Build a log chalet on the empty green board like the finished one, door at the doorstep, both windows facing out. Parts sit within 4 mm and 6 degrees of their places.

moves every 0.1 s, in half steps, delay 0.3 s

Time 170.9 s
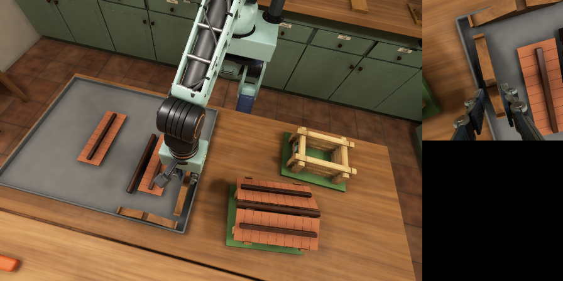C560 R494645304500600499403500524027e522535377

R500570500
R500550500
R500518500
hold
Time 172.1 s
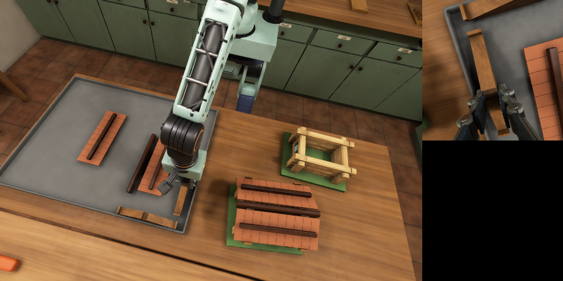C560 R494658304500600500403500524019e521541374

R500480500
R500458500
R504434501
R510416502
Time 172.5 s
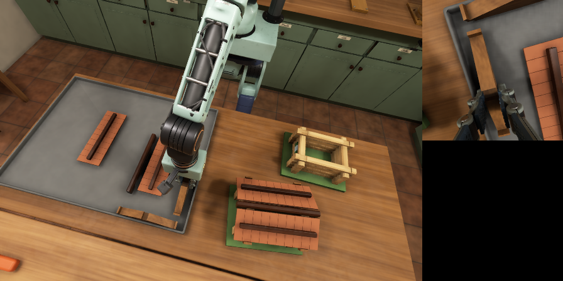C560 R494657304500600500403500524019e521541374

R523400507
R540390514
R564400523502502501500
R583420529
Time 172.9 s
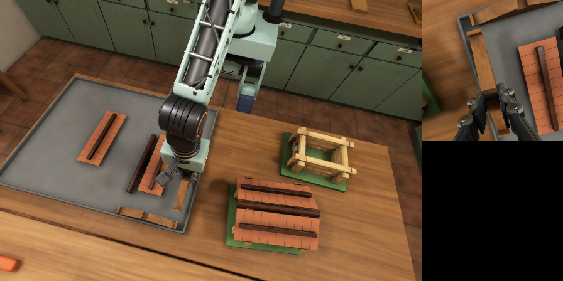C560 R495642304499600499403500524019e522534378

R600444536
R611464540
R617484542
R617496541
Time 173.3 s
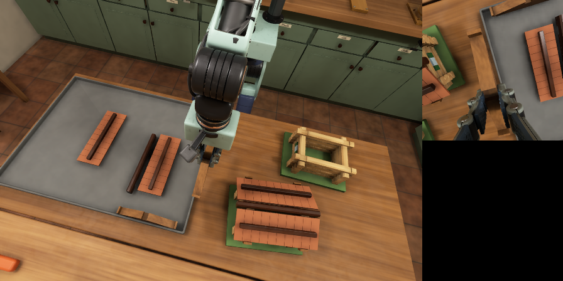C560 R510622309499600499403499525019e530521388

R619500541501500498500
R617500541
R618500543
R619500541
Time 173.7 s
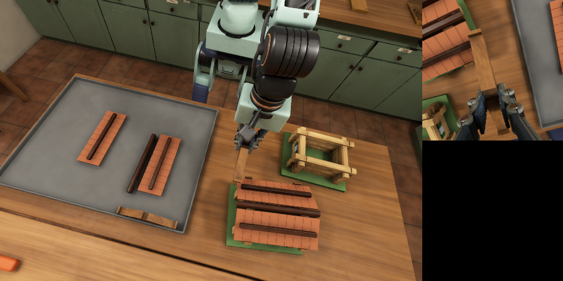C560 R536619318499600499403499525019e540513397

R619502541e546494525
R617508541501502498500
R605516538
R592524533
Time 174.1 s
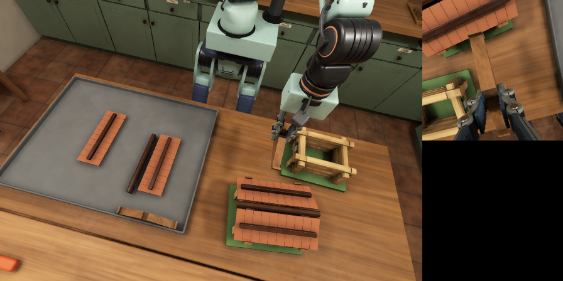C560 R561619327499600499403499526019e549509404

R574536525
R555542520
R530544512
R511538504
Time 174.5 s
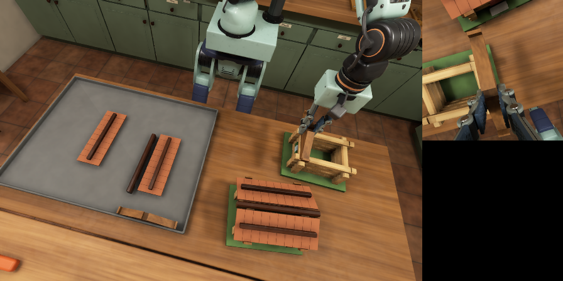C560 R583623334500600499404500526019e558510407

R502526501
R501512498
R500504500
hold
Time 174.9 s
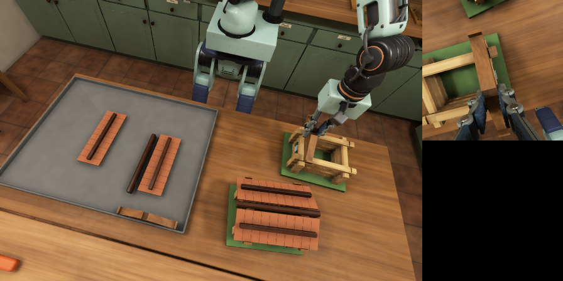C560 R589632336500600500404500526019e562513405

hold
R500508500
R500518500
R500520500
R500514500500502500500
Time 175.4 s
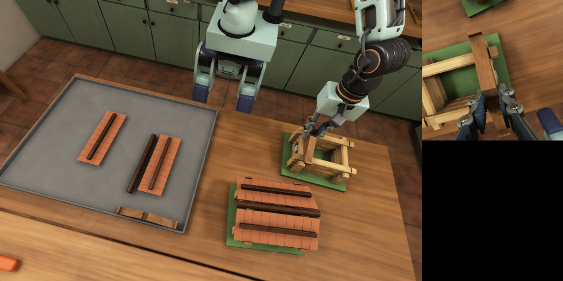C560 R589633336500600499404500526019e563513404

R499510502
R499510502
R500506500
hold
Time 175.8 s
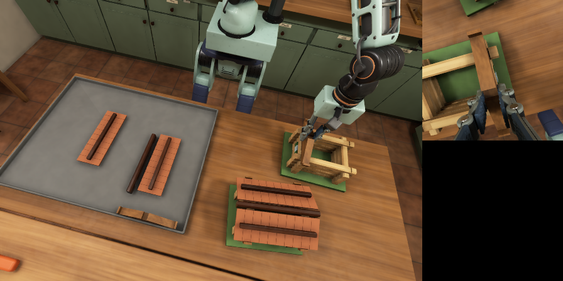C560 R589637336500600500404500527019e563514403

hold
R500500500
R500500500500500500510
hold
hold
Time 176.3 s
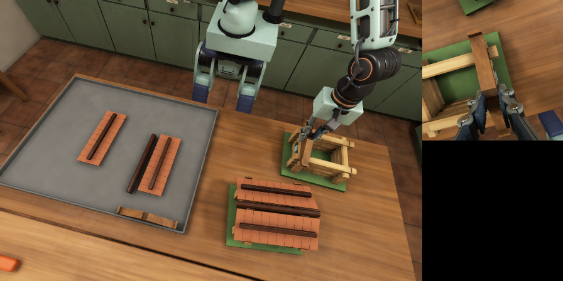C560 R589638336500600500404500527019e564515402

hold
R500498500
R500482500
R500460500
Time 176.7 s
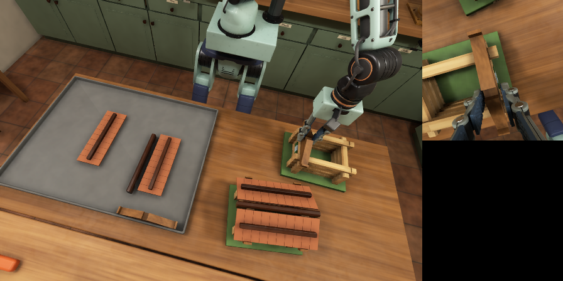C560 R589638336500600500404500527029e564515402

R496434499
R487422495
R454426480500510500500
R418440463500522500500
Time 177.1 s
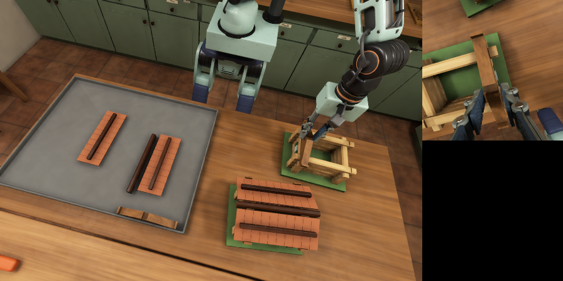C560 R589632336500600499404500527029e563513404

R396462452501530498500
R390480447500534496500
R389492449498536495500
R387496448497540497500
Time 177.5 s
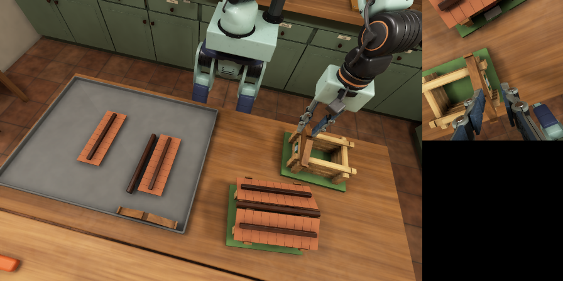C560 R577617331500600499407501537029e557509408

R387500448497544497500
R385502448497546497500
R385500448494546498500
R385500448494548498500
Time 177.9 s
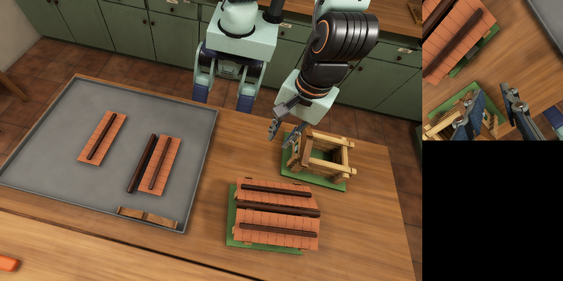C560 R552615320503600497422504562029e549510403

R385500448494550498500
R386502446494550498500
R387500448494548500500
R387500448494548500500
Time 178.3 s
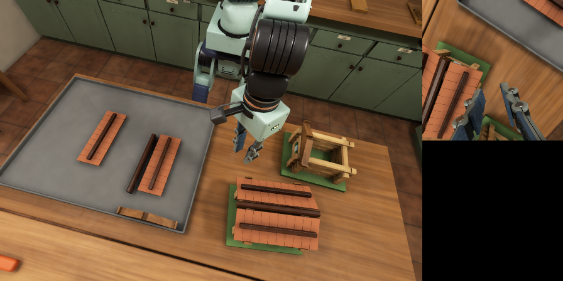C560 R527615309504600493449508585029e542514396

R387504448494546500500
R384512445493544501500
R390526445493540501500
R399540446494538500500
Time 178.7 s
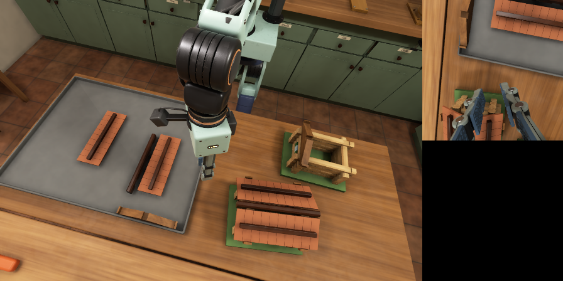C560 R503615298502599488483512598029e534523386

R414560451496532500500
R435574459495526502500
R457578468495518502500
R476572475496510500500
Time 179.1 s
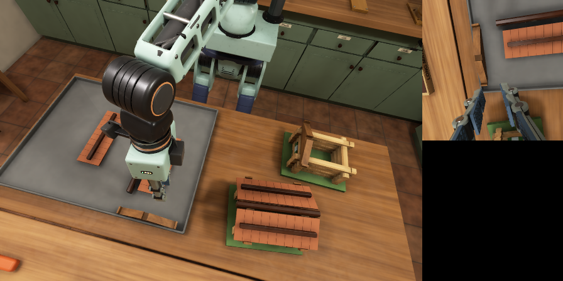C560 R480622287498599485512515598029e522538376

R486562481497504501500
R494550487
R499534493
R500522496
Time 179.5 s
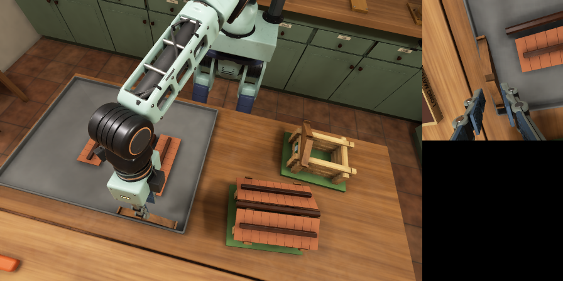C560 R471638281496599484523517596029e514554369

hold
hold
hold
R500500500
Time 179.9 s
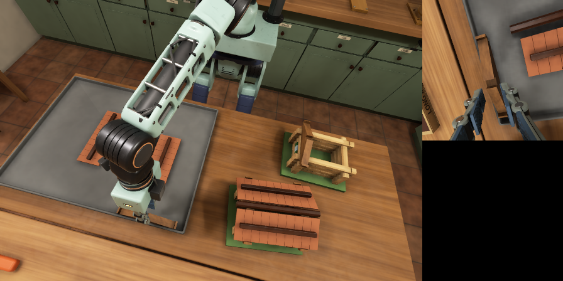C560 R471645279495599483523517596029e513560368

R500502500
R501512498
R500526494
R498550488
R498566488
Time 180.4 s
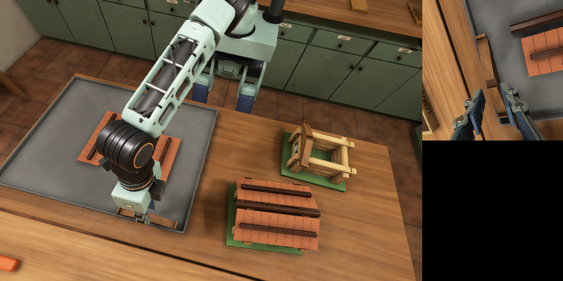C560 R471645279495598483523517596029e513560368

R499548493
hold
hold
R500500500
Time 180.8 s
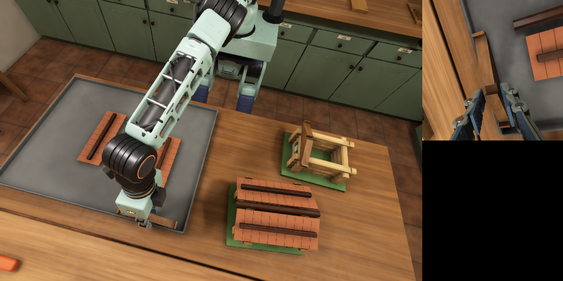C560 R470655277495599484523517596029e511568366

R501502498500500500471
hold
hold
hold
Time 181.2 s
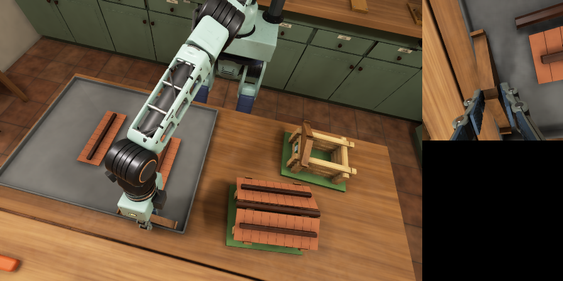C560 R470657277495598483523517596029e511569366

hold
hold
R500494496
R500478496
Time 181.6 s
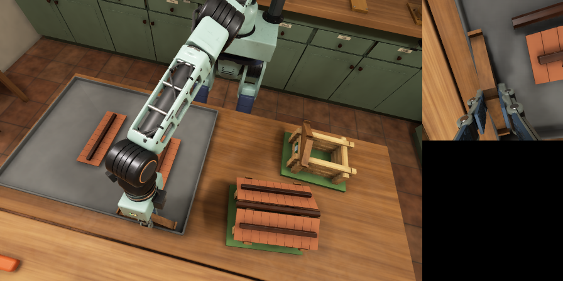C560 R470657277496599484523517596019e511570366

R500454496
R501428498
R507412503
R522396509500492500500
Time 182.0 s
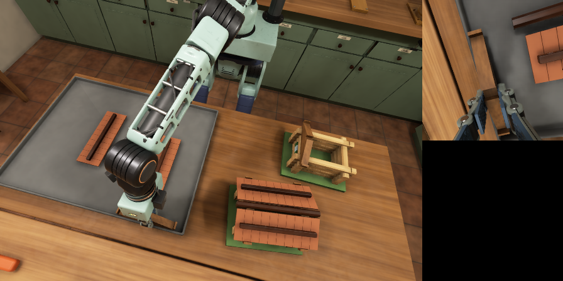C560 R470656277496599484523516596019e511569366

R542388515502484501500
R566394522502478501500e553410523
R589416531502474501500e565406531
R606442536502470501500e570408541
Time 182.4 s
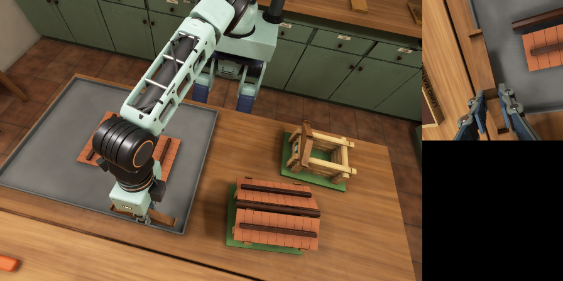C560 R472638277496598483521518596019e513558368

R617466541503468499500e566422544
R621484542503466499500
R623494543503464499500
R623500543501462498500
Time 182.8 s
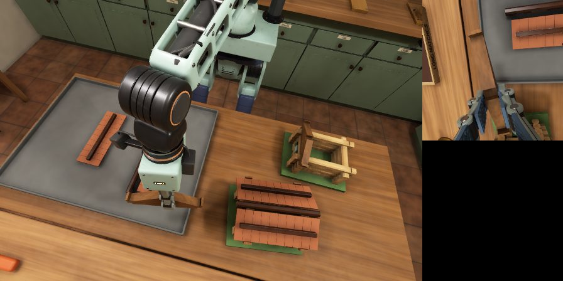C560 R490619283498598482503518598019e526537375

R624500541500460500500
R624500541500458500500
R624498541503458499500
R621500542503460499500
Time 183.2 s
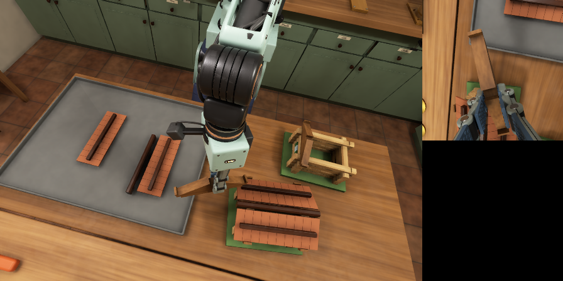C560 R517617292503598483477517596019e539524385

R623500543501460498500
R623500543500460500500
R625498544500460500500
R624498541501460498500
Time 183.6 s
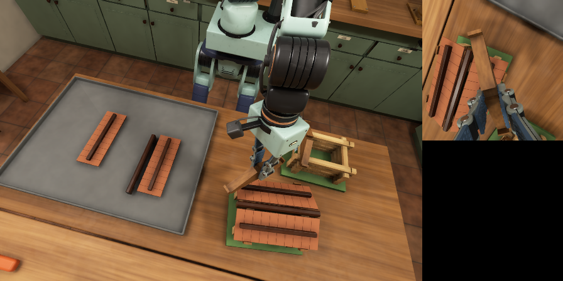C560 R543617301508599485448517584019e546517393

R621500542503462499500
R621500542503464499500
R624500541501466498500
R625504542501468498500
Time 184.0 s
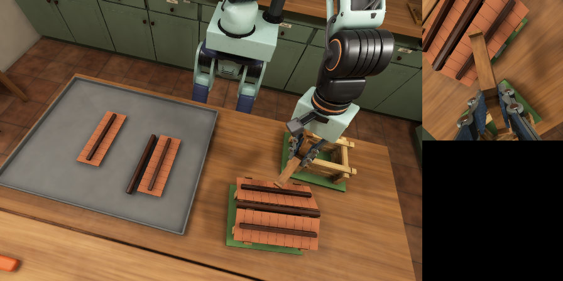C560 R570617310512598488426517565019e553514399

R621508542500470500500
R610518538500474500500
R596528534499480497500
R576538526499486497500
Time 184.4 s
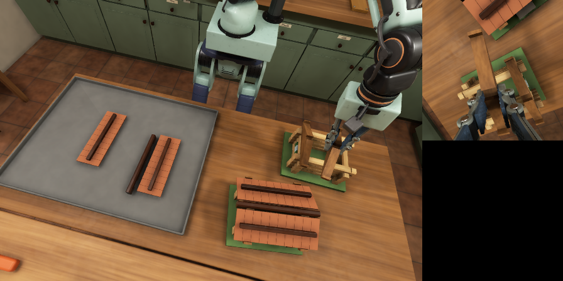C560 R597617319515599493412517544019e560514401

R555544520501490498500
R529544509500494500500
R512540503
R502526501
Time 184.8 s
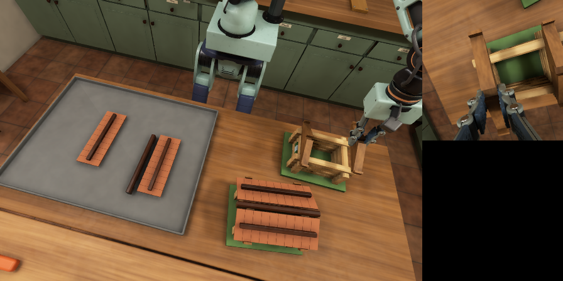C560 R618623326516599495406517529019e568518400

R500514500
hold
hold
hold
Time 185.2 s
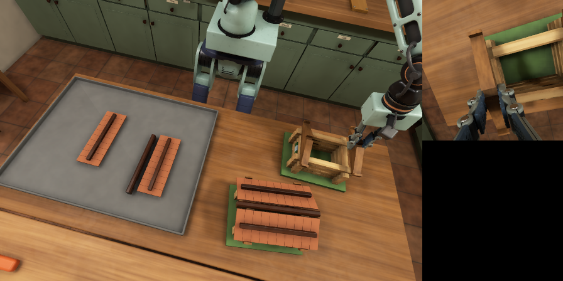C560 R622631327516599495405517526019e572522398

R504504501500500517500
R506508500500500532500e566536507
R508512501500500526500
R502510501500500511500
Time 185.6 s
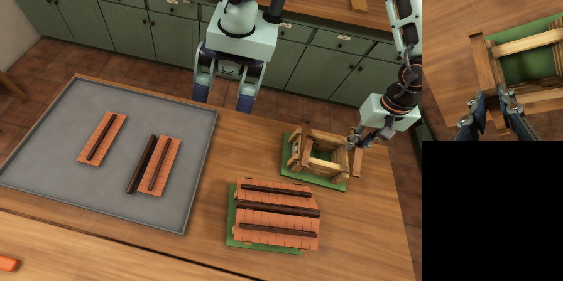C560 R622632327516599495405517526019e572522398

R496508500
R498508499
R502510501
R500508500498500499500
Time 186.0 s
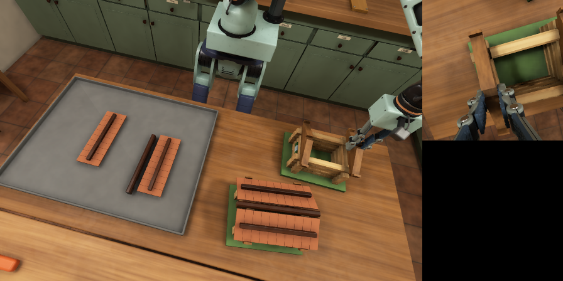C560 R623634327500600496404501527019e581527398

R500506500
R500504500497500501500
R502504501
R502502501500500500500
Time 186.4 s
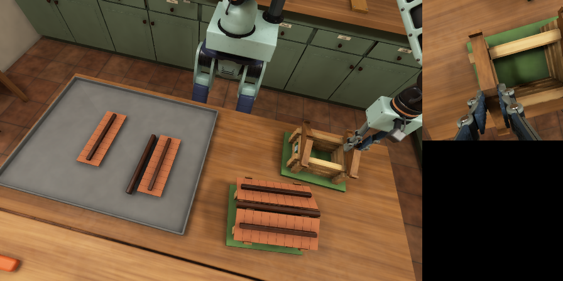C560 R623636327500600495404502526019e581528398

R500502500503500499500
R498502499505500498500
R499502497507500499500
R499502497507500499500
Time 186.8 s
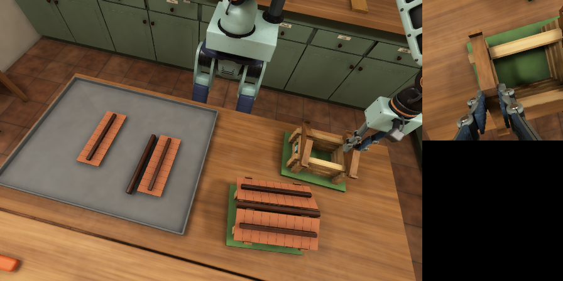C560 R623637327500600494404502527019e582528398

hold
hold
hold
R500500500
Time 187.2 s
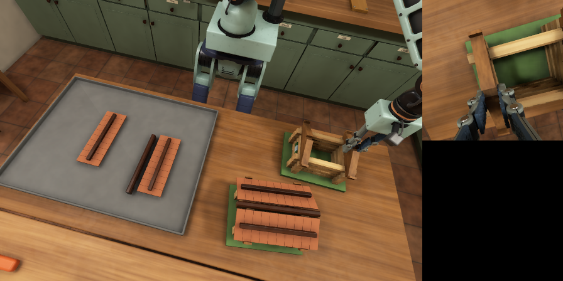C560 R623637327501600499404501527019e581530396

R500500500500500500510
R500500500500500500507
hold
hold
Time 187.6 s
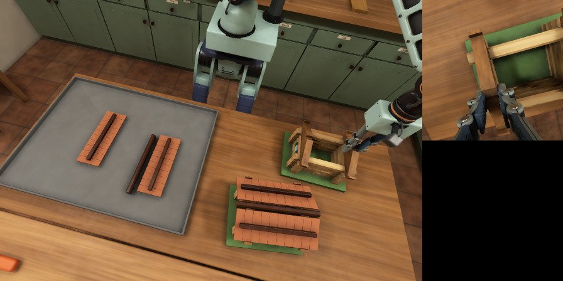C560 R623637327501600499404502527019e581530396

R500498500
R500480500
R500456500
R496432500
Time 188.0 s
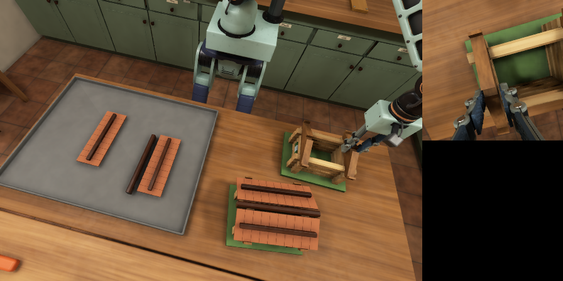C560 R623637327501600499404502527026e581530396

R485418500
R449420499
R408432498501500503500
R380456499
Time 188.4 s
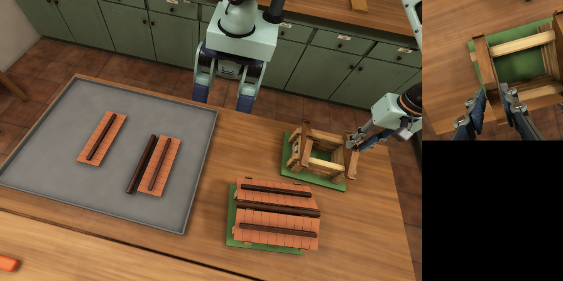C560 R623629327501600499404502526026e579527398

R369476499501500503500
R369492499501500503500
R368498497502500505500
R368500497
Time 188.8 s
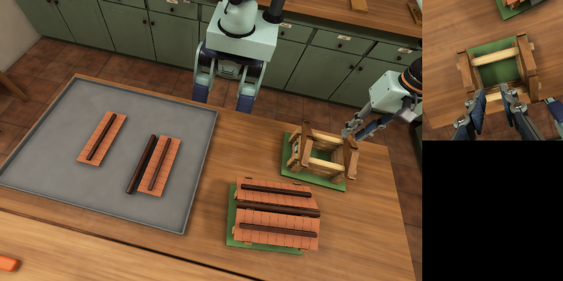C560 R605614327501600499404501527026e569516403

R371500500502498505500
R366500500
R368500497500500504500
R366500496502500505500
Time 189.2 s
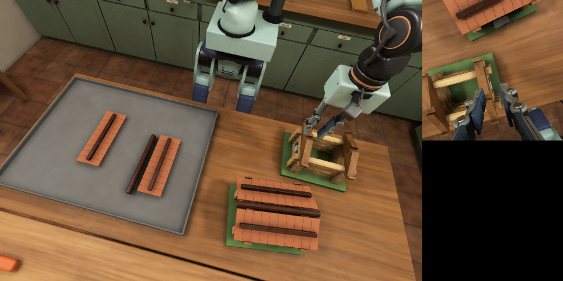C560 R577613327499600500404499526026e557510406

R369500499502498505500
R369500499500498504500
R369498499500500504500e471502491
R367500498502500505500
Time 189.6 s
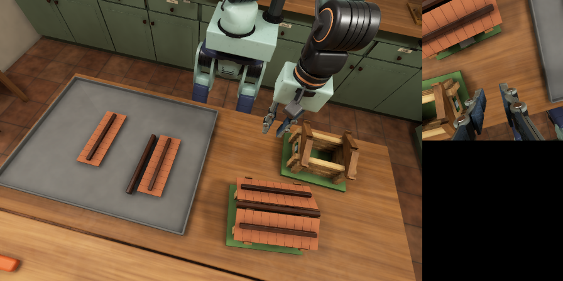C560 R548613327496600501403496526026e547508407

R370500497501500507500
R365500498
R369502499500498504500
R367510498500498504500
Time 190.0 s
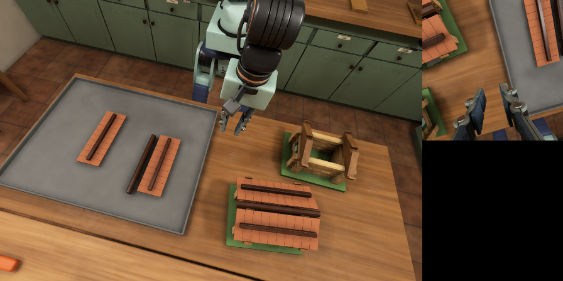C560 R520613327494600502403494525026e540508405

R372522498500500504500
R380544499500500504500
R392566500
R416584501499500504500
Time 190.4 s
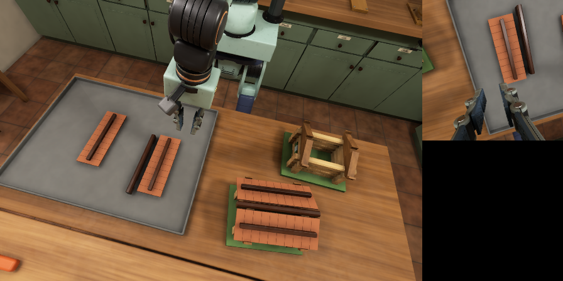C560 R491614327491600503403491524026e530511400

R435594500
R458590503
R473582502499500502500
R487566501
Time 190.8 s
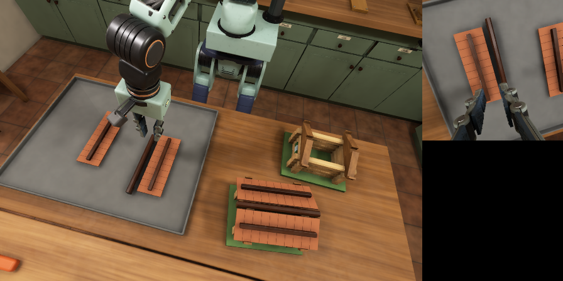C560 R467627327489599503404489524026e519520391

R493554501
R496536500
R497524501
hold
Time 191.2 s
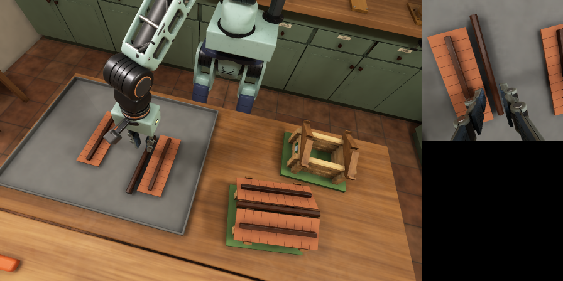C560 R460645328488599503404488524026e513528385

hold
R500500500
hold
R500502500500500500492
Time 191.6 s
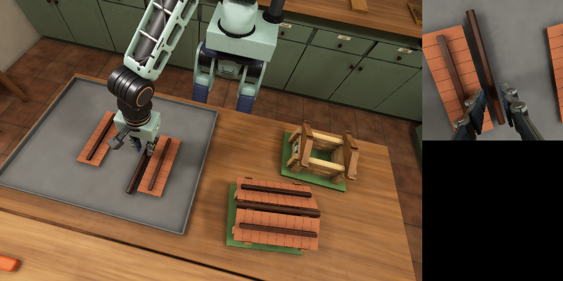C560 R460650328488599503404488524026e512531383

R499508497
R497518497
R497522497
R496522499
R496524500
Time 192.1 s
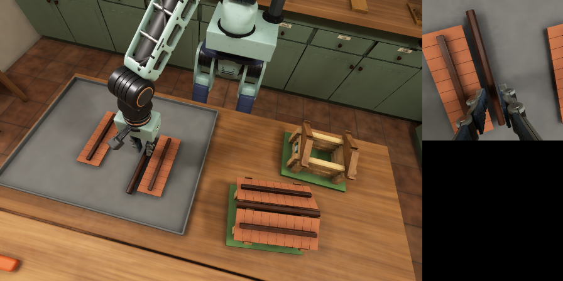C560 R460651328488599503404488524018e512531383

R496526500
R497518501
hold
hold
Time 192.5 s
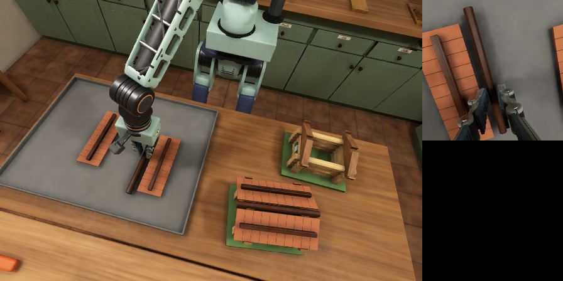C560 R459656328488599503404488524018e511534381

hold
R501500498500500500482
hold
R500500500
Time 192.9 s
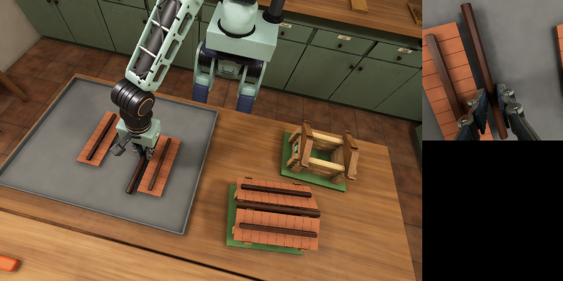C560 R458658328488599503404488524018e510535380

hold
hold
hold
R500496500
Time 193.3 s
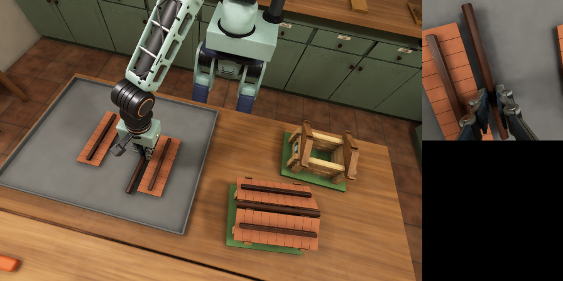C560 R459658328488599503404488524013e510535380

R500480500
R500458500
R502432501
R506414500
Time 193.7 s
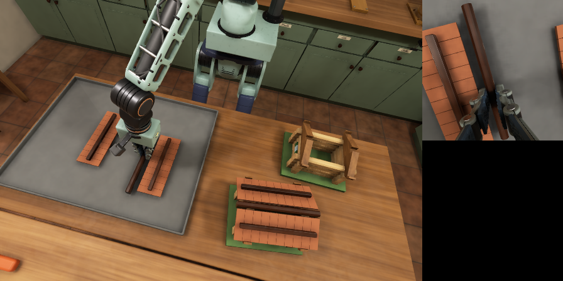C560 R458658328488599503404488524013e510535380

R517396500502492501500
R528382500502484501500e535444542
R549386502500478500500e542444547
R568398502500472500500e541444553
